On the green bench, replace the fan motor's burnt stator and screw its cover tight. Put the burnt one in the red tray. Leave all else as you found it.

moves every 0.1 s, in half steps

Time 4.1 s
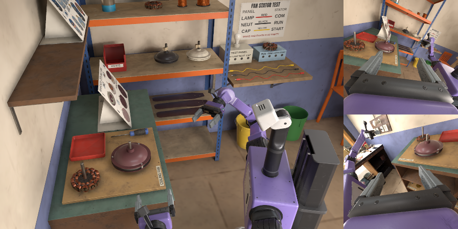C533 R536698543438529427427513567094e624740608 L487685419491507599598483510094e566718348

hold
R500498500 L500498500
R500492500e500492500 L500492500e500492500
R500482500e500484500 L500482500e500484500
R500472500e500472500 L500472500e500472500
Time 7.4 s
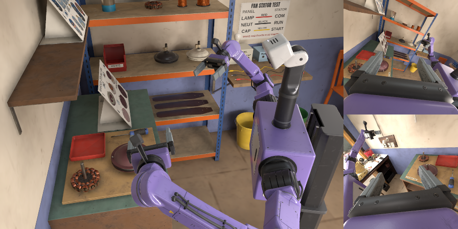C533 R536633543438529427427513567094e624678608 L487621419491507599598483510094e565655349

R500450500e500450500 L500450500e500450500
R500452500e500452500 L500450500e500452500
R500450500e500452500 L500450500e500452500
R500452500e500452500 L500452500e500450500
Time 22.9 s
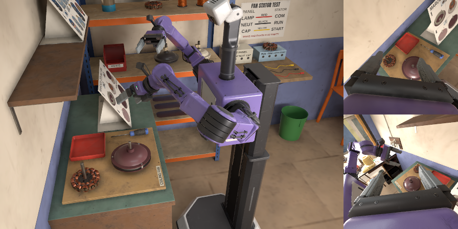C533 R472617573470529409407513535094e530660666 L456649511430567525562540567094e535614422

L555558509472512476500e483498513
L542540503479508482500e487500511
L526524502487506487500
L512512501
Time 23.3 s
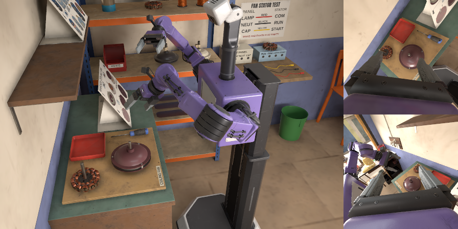C533 R472617573470529409407513535094e530660666 L463656512438576520570541558094e532614424

L504504500
hold
hold
R490516497505502492500 L500500498500498500487
R480536494509506483500 L500498498500498500465
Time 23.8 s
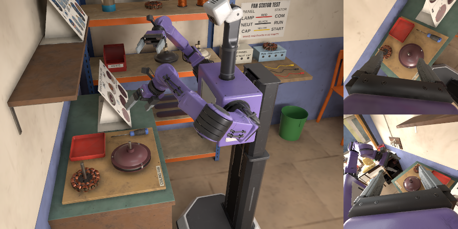C533 R472618573470530409407514535094e530660666 L463656511439577520570541558081e532614424

R465564489515510469500
R457584486519514459500 L498500500500500500488
R447610488526520448500
R445630487533524440500
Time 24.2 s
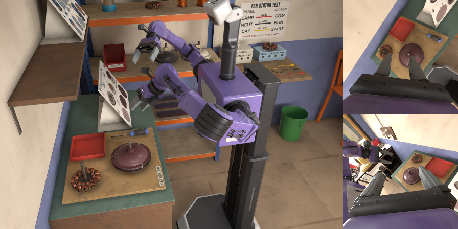C533 R464632571472546416416530544094e527656666 L463656511439577519570541559047e532614425

R449648490539530439500
R453656490543534443500
R458660493548540458500
R462660497552544472500
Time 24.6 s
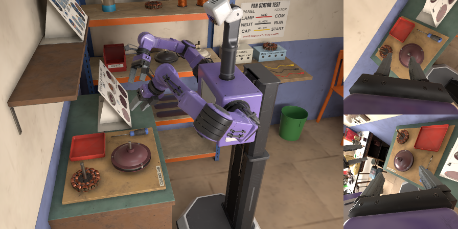C533 R456655570478570432437543564094e519649664 L463656511439577519570541559047e532614425

R468660503557548489500
R469654508556550503487
R476638504549548518500
R480616500538542529465
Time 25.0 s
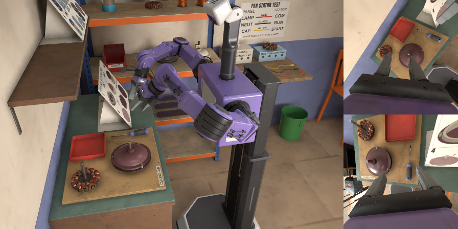C533 R449686571467590471465517592081e509643660 L463656511439577519570541559047e532614425

R489596493525532532500
R493586489516524529497
R499590490506514521500e460512473
R500596494503506512500e468522479
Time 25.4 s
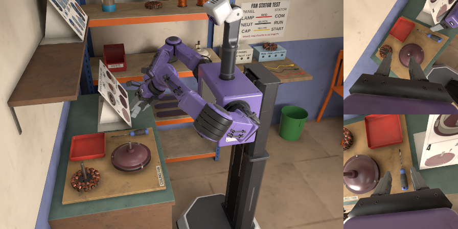C533 R448703569449585489480501598052e500642654 L463656511439577519570541559047e532614425

R500588498e477524486 L500500500
R500570500e483518489
R502540500
hold
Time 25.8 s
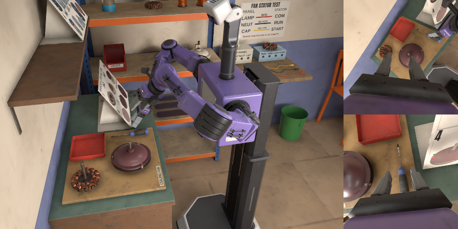C533 R448716569447584490481500598052e497645652 L463656511439577519570541559047e532614424

hold
R500500500
hold
R498504500
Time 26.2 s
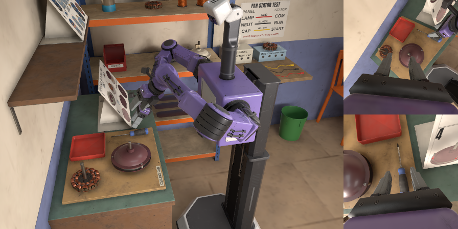C533 R448717569447584490481500598052e497645652 L463656511439577519570541559047e532614424

R492516497
R486534495500502500500
R480548494
R480554494
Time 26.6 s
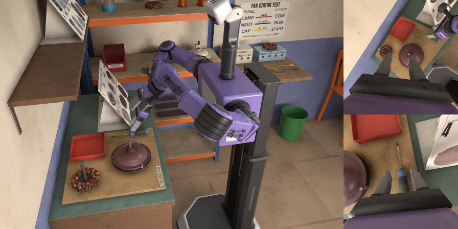C533 R445723568447584490481500598052e494646650 L463656511439577519570541559047e532614424

R484550497500500502500
R492544499
R498538500
R502534500
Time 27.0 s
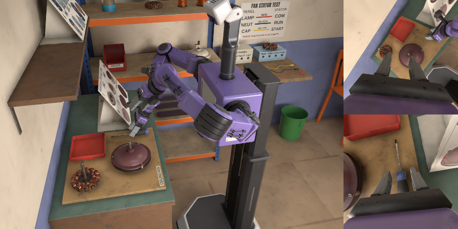C533 R444731568446584490481500598052e491648647 L463656511439577519570541559047e532614424

R502522500
hold
hold
hold
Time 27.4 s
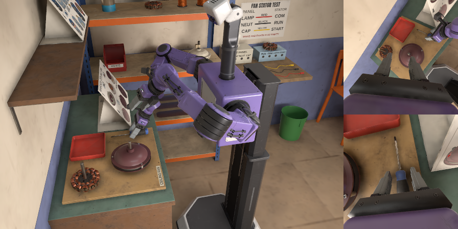C533 R444734568446584490481500598052e490650647 L463656511439577519570541559047e532614424

R500500498500500500460
R498500498500500500460
R498500500500500500462
hold
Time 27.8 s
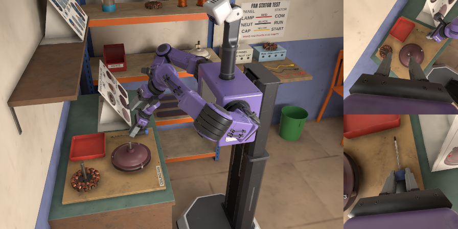C533 R444734568446584490481500598026e490649646 L463656511439577519570541559047e532614424

hold
hold
R502474500
R502448498498500500500
R503418492496504498500
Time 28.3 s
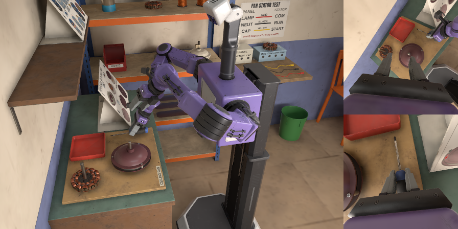C533 R444730568446584490481500598026e491648648 L463656511439577519570541559047e532614424

R501406484493508493500
R503402464485516483500
R503408442478524474500
R502420424471532465500
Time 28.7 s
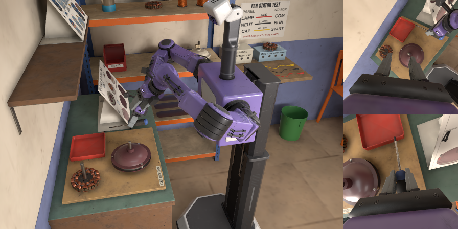C533 R444713563452587487490509599026e492642648 L463656511439577519570541559047e532614424

R503432416469536463500
R503436412465538461500
R505436410465538461500
R505436410465538461500
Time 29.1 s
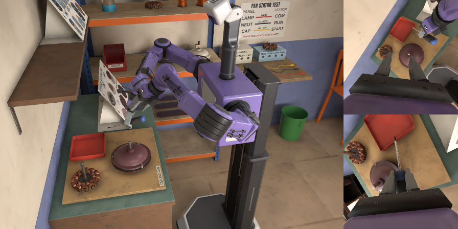C533 R444701548469592478517528594026e485638640 L463656511439577519570541559047e532614424

R503436410465538461500
R503436410465538463500
R501436410463538463500
R501438414465536463500e475516462
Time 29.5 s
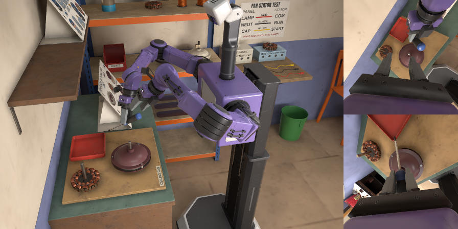C533 R445690532484592464546540580026e480638632 L463656511439577519570541559047e532614424

R501440418467534465500
R500450430472530470500
R500460446478524476500
R501476468487514485500
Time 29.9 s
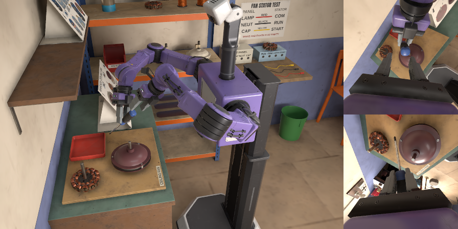C533 R445681519493586450567541561026e476640625 L463656511439577519570541559047e532614424

R501488486492506495500
hold
hold
hold
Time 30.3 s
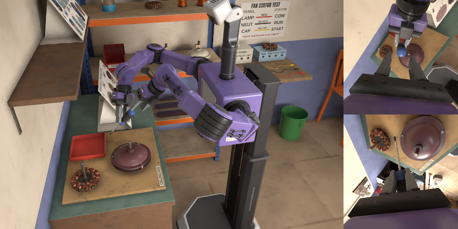C533 R445679517493585447570542558026e476640625 L463656511439577519570541559047e532614424

L488516503498500502500
L473532508
L463546513
L459548515
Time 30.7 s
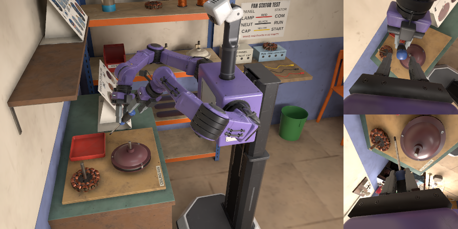C533 R445679517493585447570542558026e476640625 L459660512438576518569542558047e529615426

L463546513
L465542511
L471538508
L473532508
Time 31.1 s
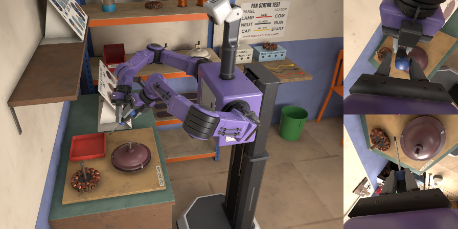C533 R445679517493585447570542558026e476640625 L453668515438577518570542558047e523617429

L484522505
hold
hold
hold
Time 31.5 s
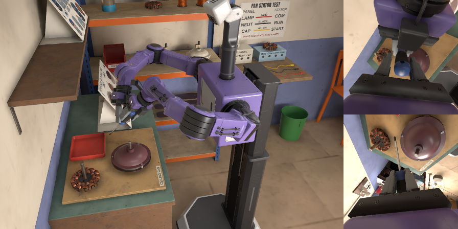C533 R445679517493585447570542558026e476640625 L451671515438576518570542558047e521618430

L500498500500500500460
L500500500500500500460
L498500500500500500466
hold
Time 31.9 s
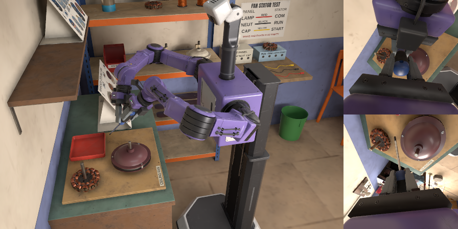C533 R445679517493585447570542558026e476640625 L451671515438577519570542558034e521618430

hold
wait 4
R502500500500500500525
hold
hold
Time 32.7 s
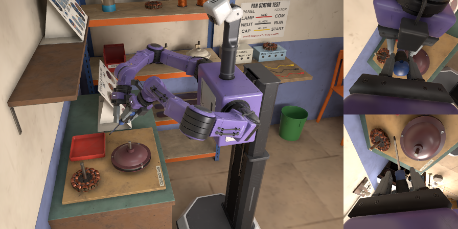C533 R445679517493585447570542558051e476640625 L451671515438577519570542558033e521618430

hold
R501488508
R503470518
R503448538502496502500
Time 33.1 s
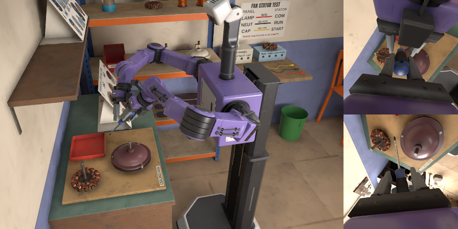C533 R445676519493585447570542558051e477640626 L451671515438577519570542558033e521618430

R505436557503490508500
R506448571507480519500
R506476575510468531500
R502506574515458539500 L502498506496502496500
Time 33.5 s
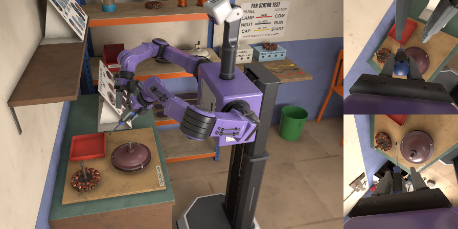C533 R446669531489586450556547568051e482637634 L451671515438577519570542558033e521618430

R500526572516454545500 L505500516493506487500
R498532570516452547500 L507500533488514475500
R500534570516452547500 L512500547483520464500
R500536570516452545500 L515498557480524456500
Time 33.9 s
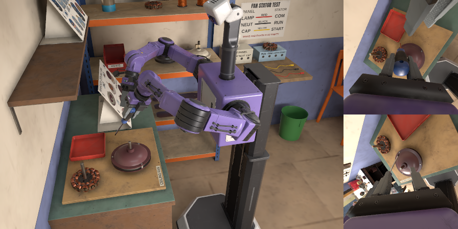C533 R446674543478586454518550585051e490639644 L452672521453587516581534548033e518616436

R500538568516452545500 L517498562478526452500
R499544562516452545500 L519498562476526450500
R499550558516452547500 L519500560478526452500
R500560552516452547504 L518508554480524456500
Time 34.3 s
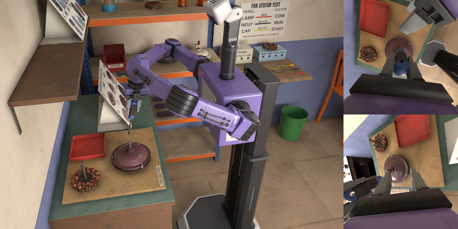C533 R446682555467583454478541589051e499643654 L456672532484598507594513531033e510614454

R500570548516452547500 L514524547481522460500
R499586538516452545504 L511542535486516471500
R498604526516454545500 L506556521
R499618514515456543504 L502560504498504496500
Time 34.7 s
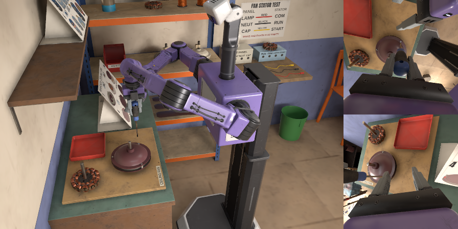C533 R445699561458577452444520580063e509650660 L458679538500600500598500522033e505617468

R500622504513460539500 L500554498
R500610500511466533500 L500538496500500500500
R500590500508474527500
R502560500505482518500
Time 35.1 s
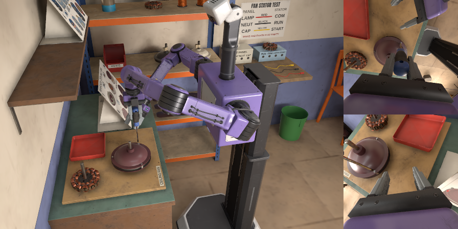C533 R445717562454571448427502568063e510654661 L457686538501600500598500521033e503620468

R502532500
R500510498502496502503
hold
hold
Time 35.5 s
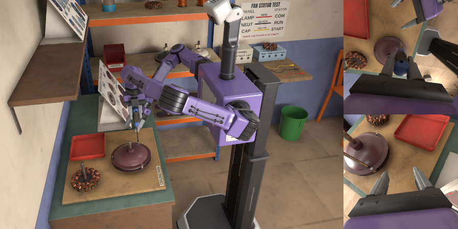C533 R446720561454571447424500566066e509654660 L458686538500600500598500521033e503620468

L500500500
hold
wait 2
L502500500500544500500
L502502500502588498500
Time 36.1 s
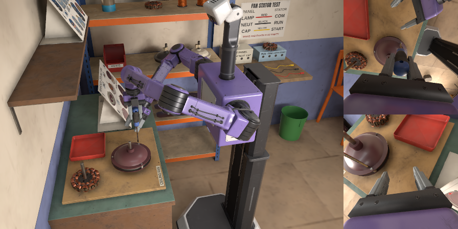C533 R445720561454571447425500566066e509654660 L458686538500600500599500516033e503620468

L502502500502620498500
L502500498502626500500
L500498498500626502500
L500498498500626502500
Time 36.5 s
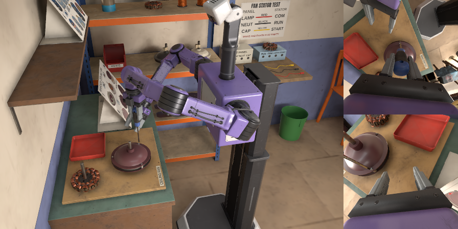C533 R445720561454571447425500566066e509654660 L458686537500600500583500444033e503621467

L500498500500626500500
L500500502500620500500
L500500500500584500500
L500500500500542500500
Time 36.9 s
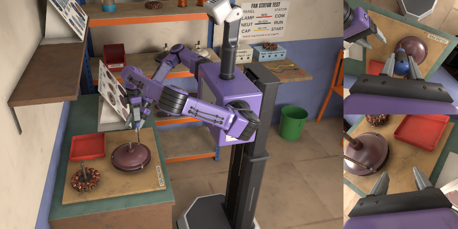C533 R445720561454571447425500566066e509654660 L458686538500600499526499403033e503621468

hold
hold
hold
L500502500500500502500
L500504500
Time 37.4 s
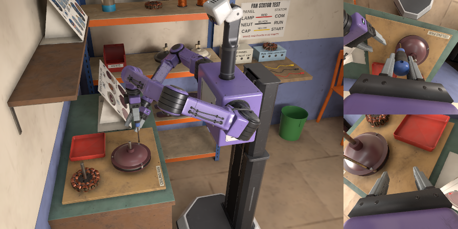C533 R445720561454571447425500566066e509654660 L458686538500600499521499402033e503621468

L500508500
L500510500
L500512500
L500510500498494500500
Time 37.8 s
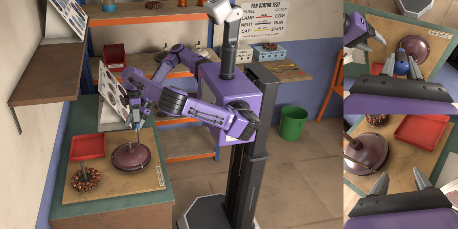C533 R445720561454571447425500566066e509654660 L458688538499600499521500402033e503622467

L502508500498456500500
L502506498498414500500
R500500500 L502506498498384500500
L500506498500374498500
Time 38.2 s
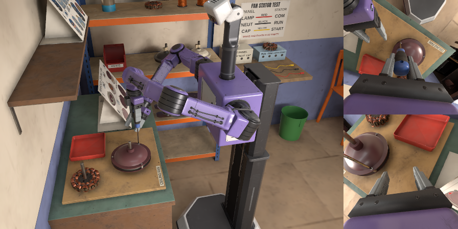C533 R446720561454571447425500566066e509654660 L458688538498600499558500419033e502622468

L500506498500372498500
L502506498498372498500
L502506498498372498500e502498504
L502506498498372498500
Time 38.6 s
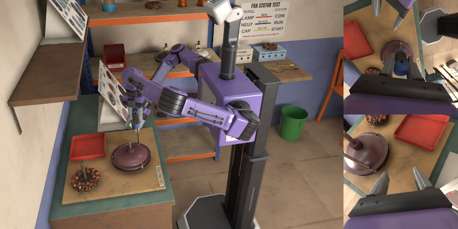C533 R446720561454571447425500566066e509654660 L458688538500600499599500483033e502622468

L502506498498370498500
L502506498498370498500
L502506500498372498500
L502506500498372498500
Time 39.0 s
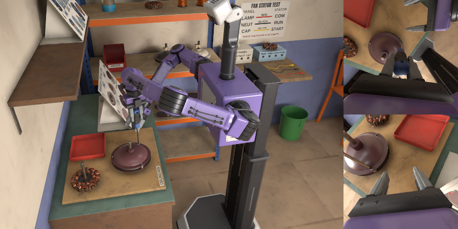C533 R446720561454571447425500566066e510654660 L458688538501600499586500550033e502622468

L502506500498372498500
L502506500500372498500
L502506500500372498500
L502506500500378498500
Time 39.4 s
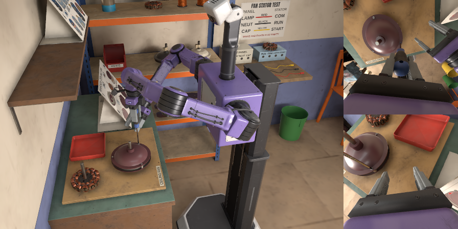C533 R446720561454571447425500566066e510654660 L458688538501600501517499599033e502622467

L500506500500414498500
hold
hold
hold
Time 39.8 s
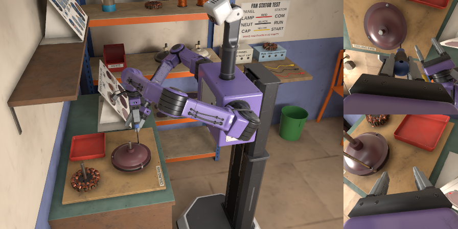C533 R446720561454571447425500566066e510654660 L458688538501600501479499598033e502622467

hold
L500504500500456498500
L500504500500412498500
L500504500500378498500
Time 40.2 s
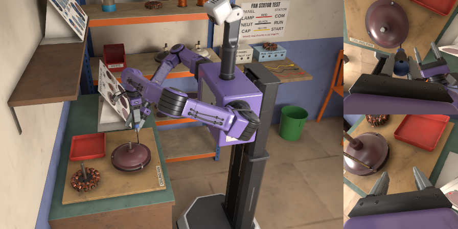C533 R446720561454571447425500566066e510654660 L458688538501600502458499591033e502623467

L500504500498372500500e502496502
L500504500498372500500
L498504500498372500500
L498504500500372498500
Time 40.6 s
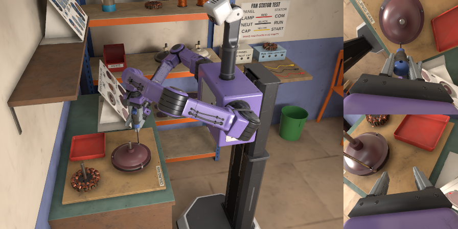C533 R446720561454571447425500566066e510655660 L458688538499600502410499544033e503622467

L498502498500378498500
L500496498500414500500
L500490500500466500500
L500490500500538500500
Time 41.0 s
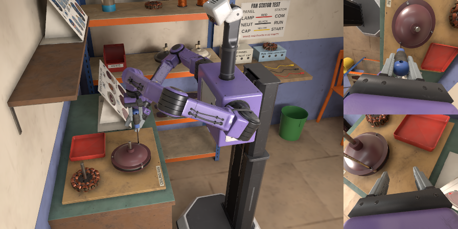C533 R445720561454571447425500566066e510655660 L458688538499600501402499480033e503622467

L502492500500596500500
L502496500500632500500
L502498500500642500500
L500498500500644500500
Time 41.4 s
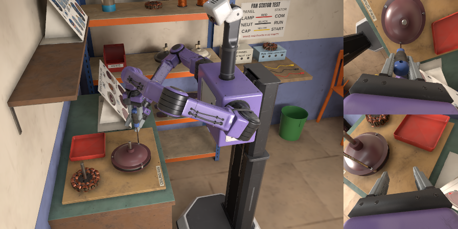C533 R446720561454571447425500566066e510655660 L458686538500600502411499546033e503622467

L502500500500644500500
L502500500502646500500
L502500498502646500500
L502500498502646500500
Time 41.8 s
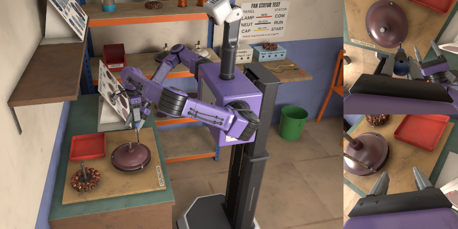C533 R446720561454571447425500566066e510655660 L458687538502600501481499598033e502622467

L500498498500644500500
L500500500500644500500e503492508
L500498500502646500500
L500500498502646500500
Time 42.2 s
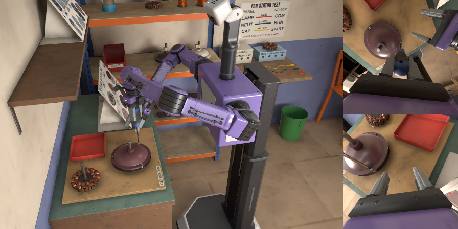C533 R445720561454571447425500566066e510655660 L458687538502600500564499576033e503621468

L500498496502646500500
L500500496502644500500
L500498498502646500500
L500500500500646500500
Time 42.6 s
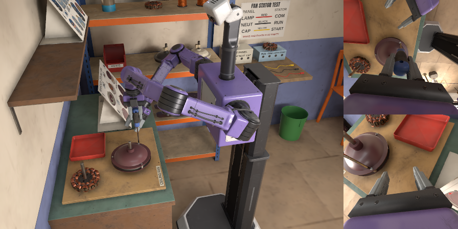C533 R446720561454571447425500566066e510655660 L458686538501600499600499509033e503621468

L498500500500646500500
L498500500500644500500
L498500500502640500500
L500502500502620500500
